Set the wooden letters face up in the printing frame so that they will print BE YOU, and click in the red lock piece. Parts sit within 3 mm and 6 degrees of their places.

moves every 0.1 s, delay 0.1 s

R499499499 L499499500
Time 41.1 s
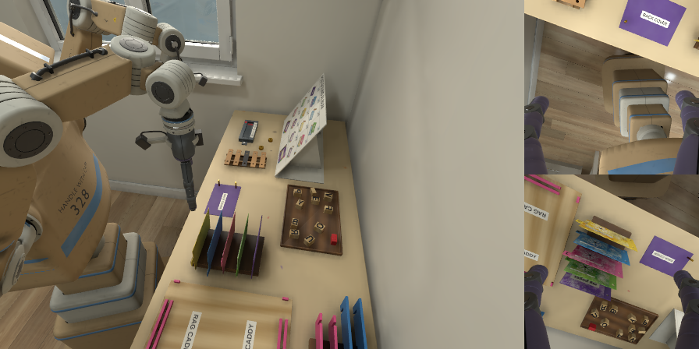C543 R463615364500600500477500597126t500426646i500574647e420551324 L443618435500600500523500403126t500575646i500426647e389550455

R498497499 L499497500
R498492500e502496503 L498492499e501494498
R498486500e504490503 L498486499e500487498
R499480500e504484503 L498479499e500480498
R499476499e502482506 L498475500e500478496
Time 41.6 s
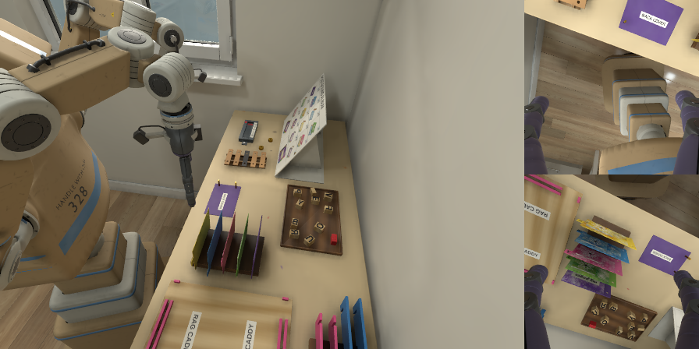C543 R463610364500600500477500597126t500426646i500574647e420548325 L443614435500600500523500403126t500575646i500426647e388547454

R499471499e498480510 L499470499e498476493
R498471499e498480509 L499471499e499476493
R498473499e499480508 L499473499e499477494
R499476499e501481505 L499477500e501479497
R499476500e501480504 L499476500e501478498
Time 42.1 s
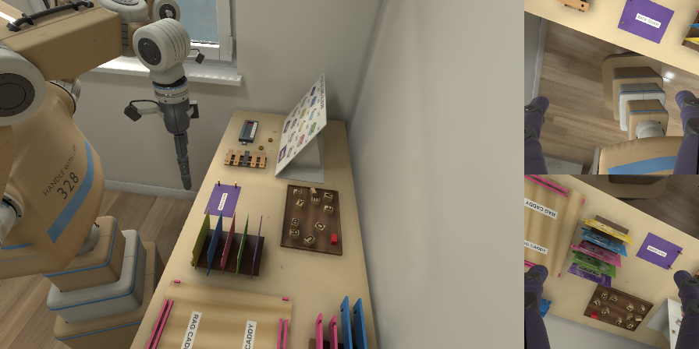C543 R463597364500600500477500597126t500426646i500574647e419538328 L443600435500600500523500403126t500575646i500426647e387535452

R499478500e502480503 L499477500e501478499
R499476500e501480504 L499476500e500478497
R498477499e501480504 L498477499e501478498
R498476499e501480504 L498476499e501478498
R499477499e502480503 L499476499e501478498
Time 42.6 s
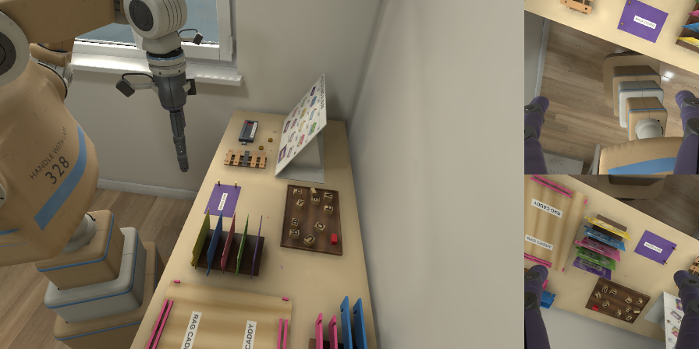C543 R463585364500600500477500597126t500426646i500574647e419526329 L443588435500600500523500403126t500575646i500426647e386523451

R499477499e501480503 L499477499e501478498
R499478499e501480502 L499478500e501479498
R498479499e502480501 L499478500e501479499
R498482499e505481497 L499482499e502480502
R498488499e506486497 L498488499e502485502
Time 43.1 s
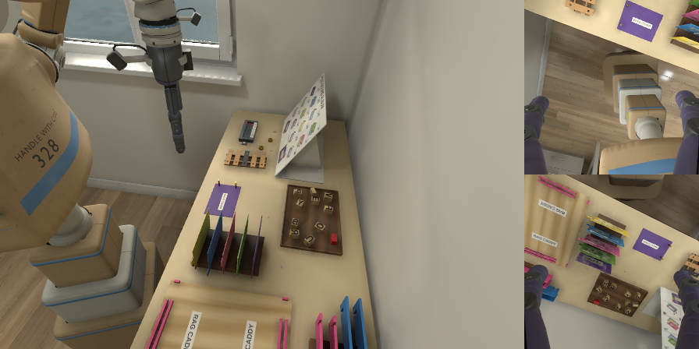C543 R463574364500600500477500597126t500426646i500574647e419515329 L443577435500600500523500403126t500575646i500426647e386511451

R499495499
hold
hold
hold
hold
B500500499
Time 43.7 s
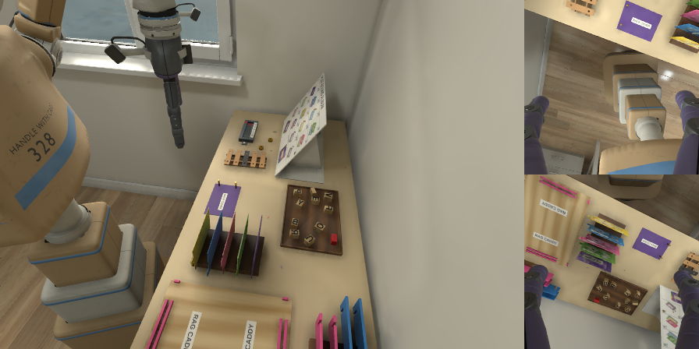C543 R463572364500600500477500597126t500426646i500574647e420511328 L443576435500600500523500403126t500575646i500426647e386507452

B502500494
B505501485
B508501473
B511502462
B514502453
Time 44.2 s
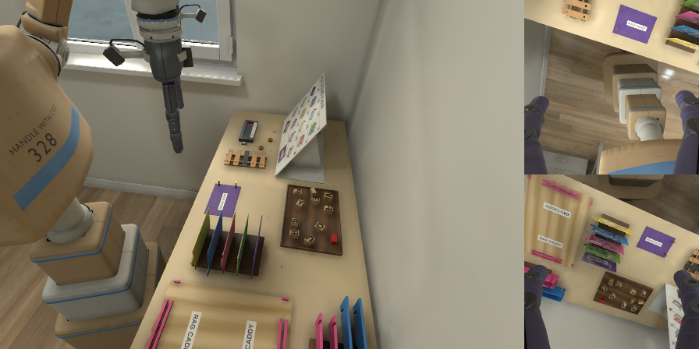C543 R464572359500600500482500598126t500426646i500574647e420511327 L449575431500600500518500402126t500575646i500426647e391507451

B517502444
B520502435
B522502428
B524502423
B525502418
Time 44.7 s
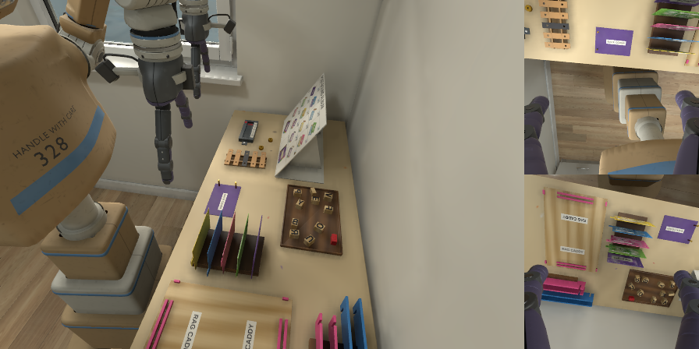C543 R468572340500600500504500600126t500426646i500574647e418511318 L468576413500600500496500400126t500575646i500426647e415507446

B526502415
B526502415
B525502418
B524503420
B524503422
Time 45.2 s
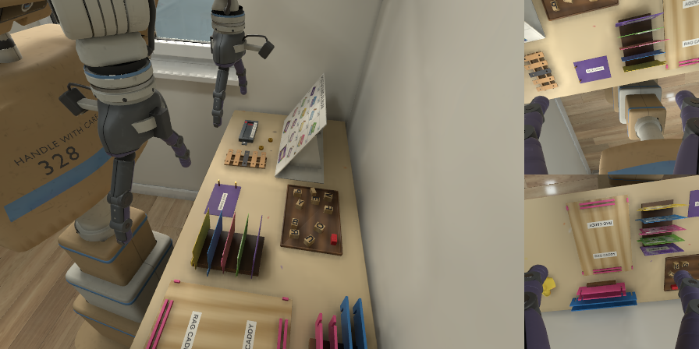C543 R466572313500600500533500594126t500426646i500574647e412511307 L488576383500600500467500406126t500575646i500426647e446507430

B523502426
B521502433
B518502440
B515502451
B512501460
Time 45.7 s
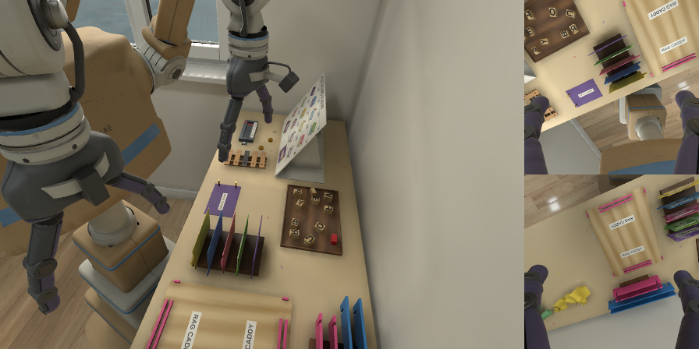C543 R460572294500600500553500584126t500426646i500574647e404511299 L497576357500600500446500416126t500575646i500426647e468507410

B509501470
L499499501 B506501480
hold
hold
hold
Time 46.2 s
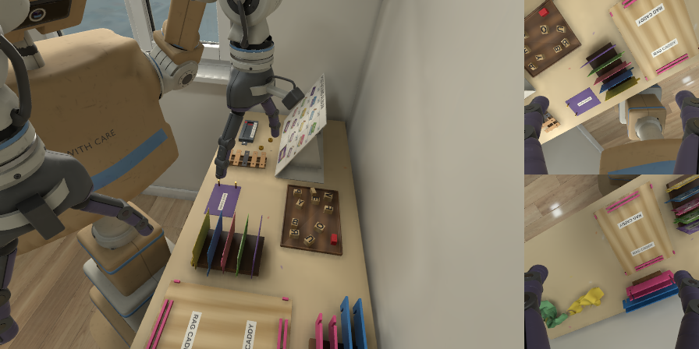C543 R455572286500600500561500579126t500426646i500574647e401511297 L498575345500600500439500421126t500575646i500426647e476507401

hold
hold
hold
L502514501500488500500t500488500i500512500
L506528502500476500500
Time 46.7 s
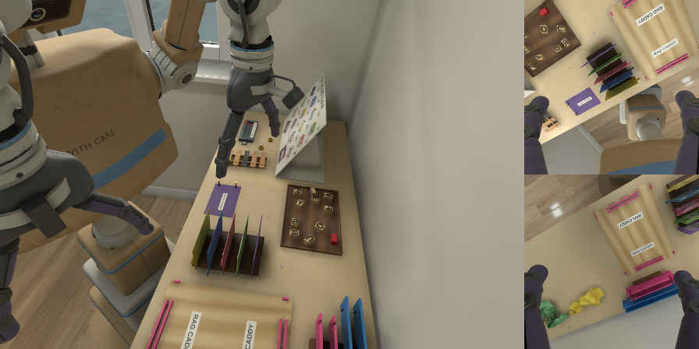C543 R455572286500600500561500579126t500426646i500574647e401511297 L498576346500600500439500420126t500574646i500427647e475507401

L509538502500466500500t500489499i500511499
L509537502500462500500t500493499i500510499
L508536502500459500500t500494500i500511500
L507534502500457499500t500495500i500512500
L507531502500458499500t500494500i500513500
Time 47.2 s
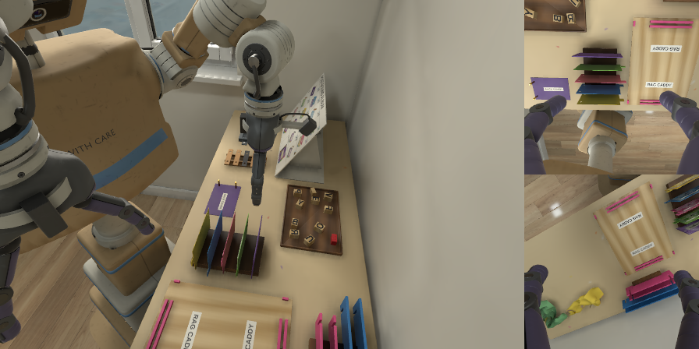C543 R456572286500600500561500579126t500426646i500574647e401511297 L503595347499600500499500400094t500557646i500447646e491516401

L506529502500458499500t500493500i500512500
L506528502500458500500t500492500i500512500
L507527502500458500500t500492500i500512500e513516497
L507526502499458500500t500492500i500512500e509513498
L506525502499458499500t500492500i500512500
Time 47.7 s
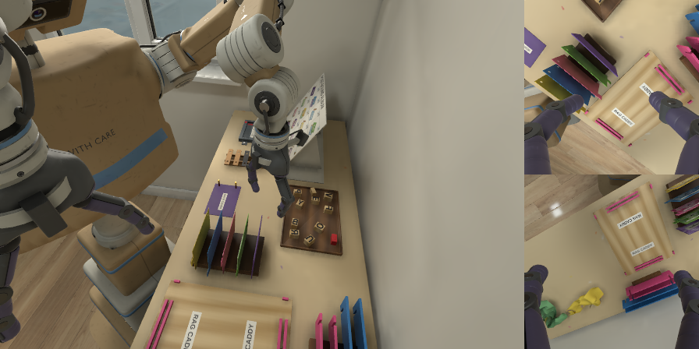C543 R456572286500600500561500579126t500426646i500574647e401511297 L507610347500600500567501426064t500546646i500465647e501527401

L506524502500458500500t500491500i500505500
L507523502500458500500t500488500i500505500
L507523502500459500500t500488500i500504500
L507523503500458499500t500492500i500501500
L507522504500459499500t500491498i500516496
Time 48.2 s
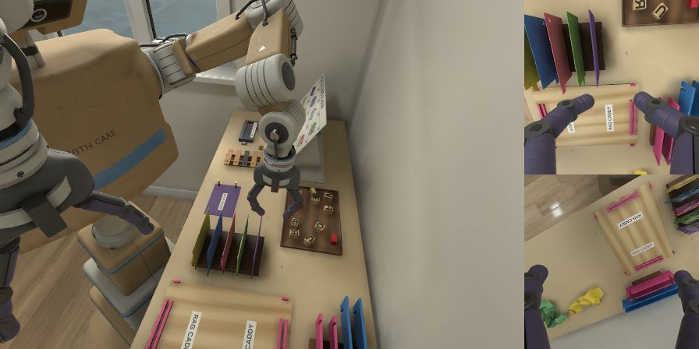C543 R456572286500600500561500579126t500426646i500574647e401511297 L512624348499600500600501491038t500529646i500475647e507536400

L508522505500458500500t500496500i500501500e509518499
L509522505500458500500t500488497i500517495
L509522505500458500500t500500501i500494502
L510520507500459500500
L511518509500459499500
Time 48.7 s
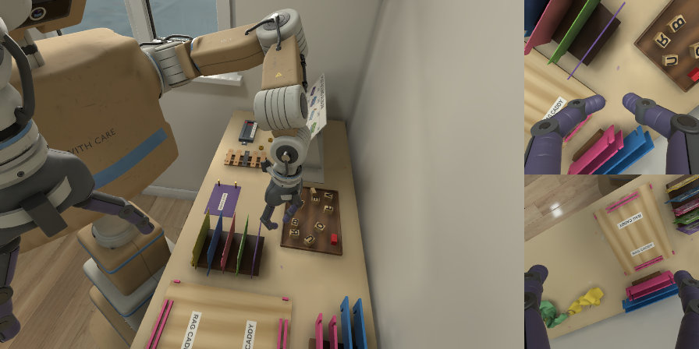C543 R456572286500600500561500579126t500426646i500574647e401511297 L517636351499600500579501561021t500521645i500483645e512546401

L512518513500458499500e507514508
L512516515500459499500t500501500i500498500e505508509
L513513518500458500500e506508513
L512511520500459500500
L512511522500459500500
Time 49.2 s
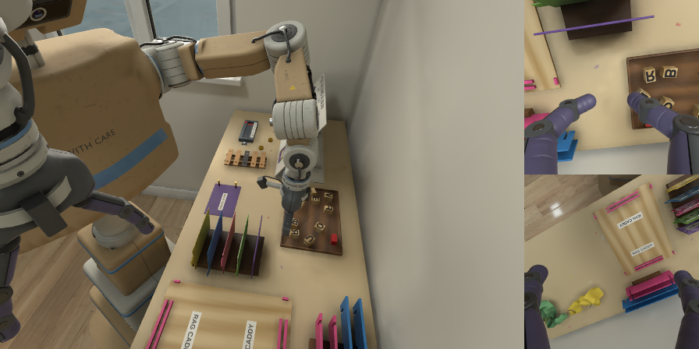C543 R456572286500600500561500579126t500426646i500574647e401511297 L524645359500600500517500599031t500524646i500476647e515553407

L511511524500458499500
L510511525500458499500
L509512527500458500500
L509513528500458500500e504511523
L510514531500458500500
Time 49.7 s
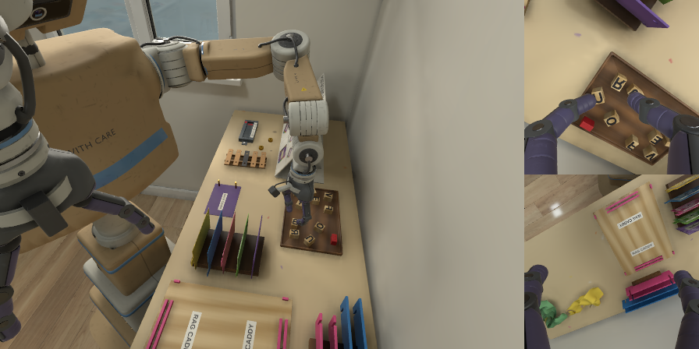C543 R456572286500600500561500579126t500426646i500574647e401511297 L529651372500600500445500584032t500524646i500476647e519560418

L511515531500460500500
L510518531500462500500
L507524522500469499500
L502527511500479499500
L500526504501489499500
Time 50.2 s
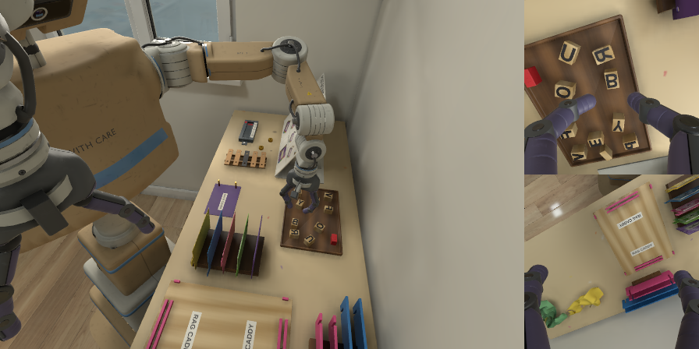C543 R456572287500600500561500579126t500426646i500574647e401511297 L534662386500600500406500535032t500524646i500476647e519568431

L499519500
L498511499500500500500
hold
hold
hold
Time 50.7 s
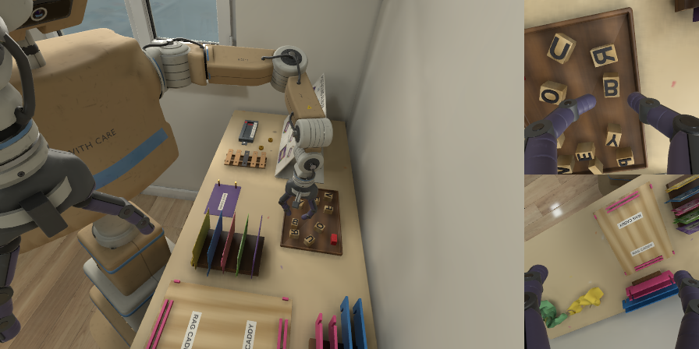C543 R456572286500600500561500579126t500426646i500574647e401511297 L534670386500600500404500529032t500524646i500476647e519573430

L499498500
hold
L498497500
L498496500
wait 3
L498508499500499500500
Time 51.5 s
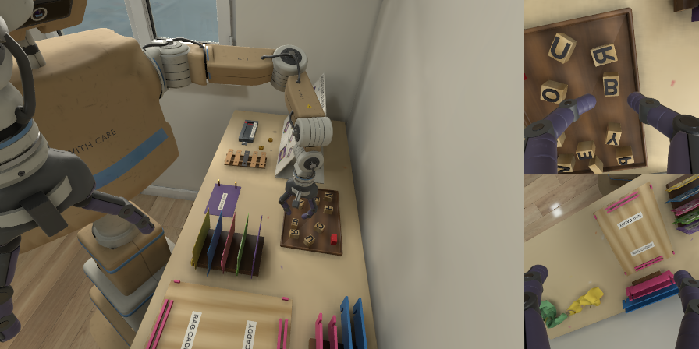C543 R456572286500600500561500579126t500426646i500574647e401511297 L534669386500600500404500529032t500524646i500476647e519573430

L498518499500498500500
L498521499
L498517500
L498509500
hold
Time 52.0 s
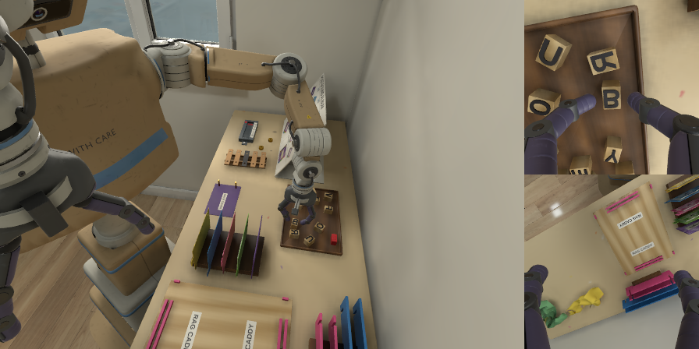C543 R456572286500600500561500579126t500426646i500574647e401511297 L534677386500600500404499527032t500524646i500476647e519577428

hold
hold
Lt500495500i500505500
hold
Lt500495500i500505500
Lt500495500i500505500
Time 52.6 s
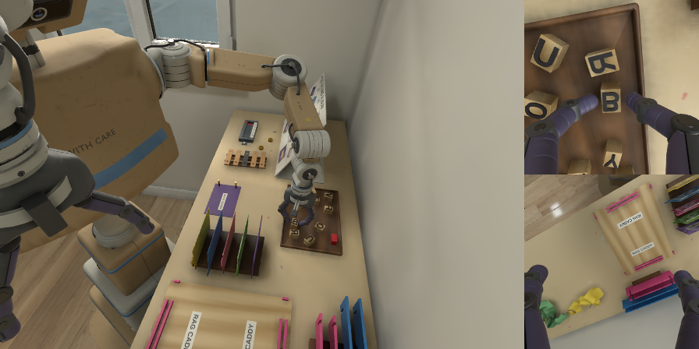C543 R456572286500600500561500579126t500426646i500574647e401511297 L534678386500600500404500527025t500521646i500479647e519578428

Lt500495500i500505500
Lt500495500i500505500
Lt500498499i500504498
Lt500494497i500512495
Lt500489495i500518492
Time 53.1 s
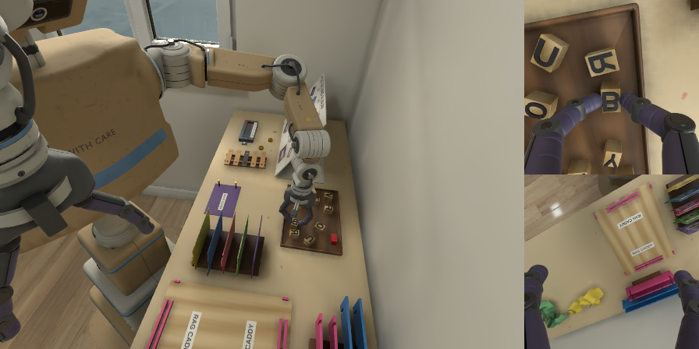C543 R456572286500600500561500579126t500426646i500574647e401511297 L534678386500600500404500527017t500516646i500483647e519578428

Lt500487495i500519492
L498490500
L498476500
L490470509500502499500
L477475523500507500500
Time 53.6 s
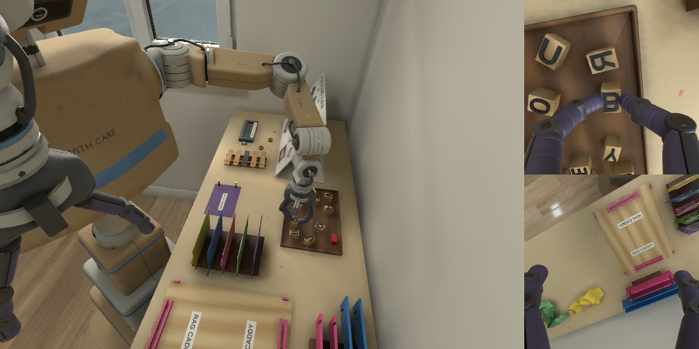C543 R456572286499600500561500579126t500426646i500574647e401511297 L534674386500600500404500527014t500516646i500484646e519576429

L466485539500512500500e495490541
L461493548500515500500
L461497554500518501500
L465499558501520501500
L470499561501523501500
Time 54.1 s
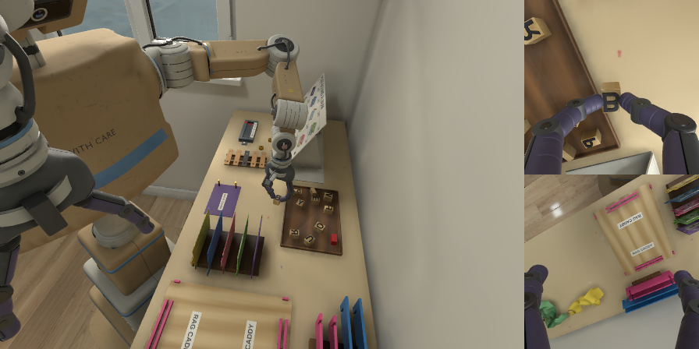C543 R456572287499600500561500579126t500426646i500574647e401511297 L517667405501600499412501547014t500516646i500484646e514572451

L477499564501524500500
L484499565500525500500
L490499567500526500500
L494499567501526500500
L496499568501527500500
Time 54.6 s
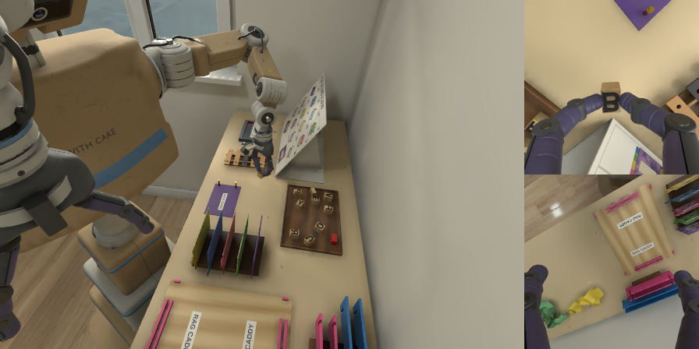C543 R455572287500600500561500579126t500426646i500574647e401511297 L506668437500600499439501579014t500516646i500484646e490573482

L496498568501527500500
L495498569501526500500
L493498566501524500500
L489499562500522499500
L486498558500520499500e468491507
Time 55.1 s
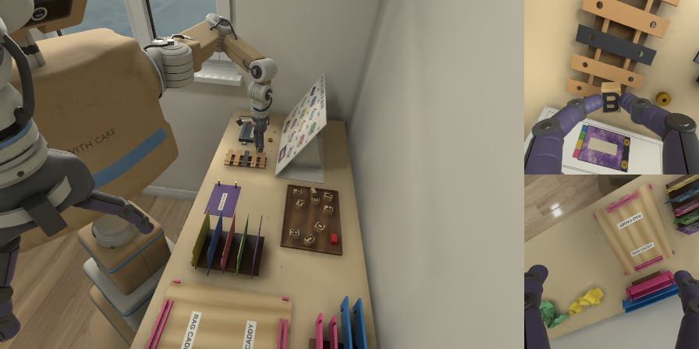C543 R455572286500600500561500579126t500426646i500574647e401512297 L502668472499600499479501598014t500515646i500484646e463570495

L483498554501517499500e474494504
L483498548501514500500
L483499544501512500500
L484501538501510500500
L486505531501507499500
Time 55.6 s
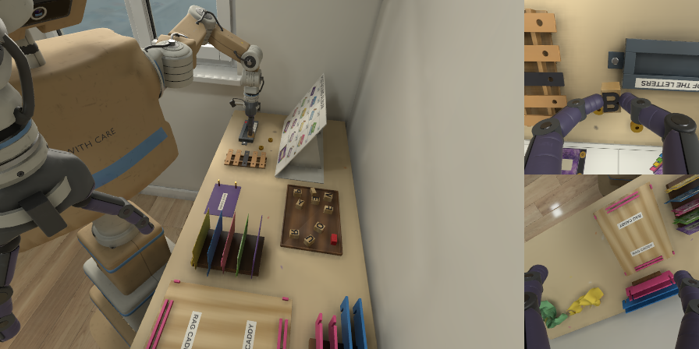C543 R455572286500600500561500579126t500426646i500574647e401512297 L494668498500600499507501600014t500515646i500484646e450566496

L490509519501504499500
L494514506
L497512498
L498506497500500500500
L499500499
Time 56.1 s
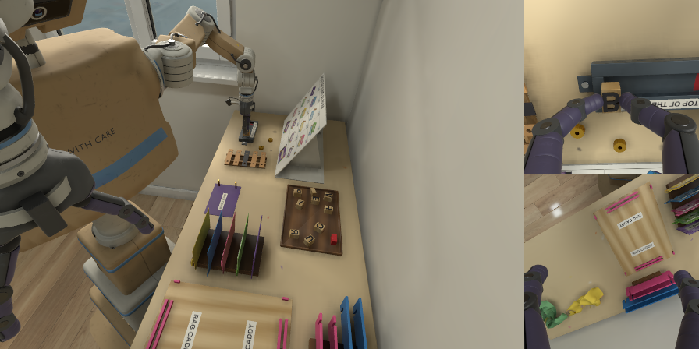C543 R455572286500600500561500579126t500426646i500574647e401512297 L489673507500600500515500599014t500515646i500484646e449567497

hold
hold
L498499501
L498500503501500499500
L497500504501500498500
L497501504501500498500
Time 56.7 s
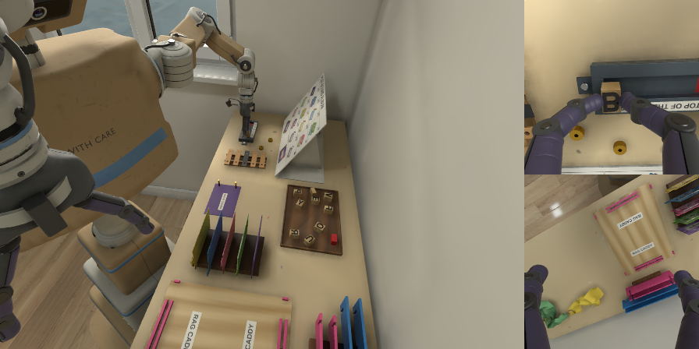C543 R455572286500600500561500579126t500426646i500574647e401512297 L489674507500600500515500599014t500515646i500484646e449568497

L498503502
L499504500500500499500
L499504499
L499504499
L499503498
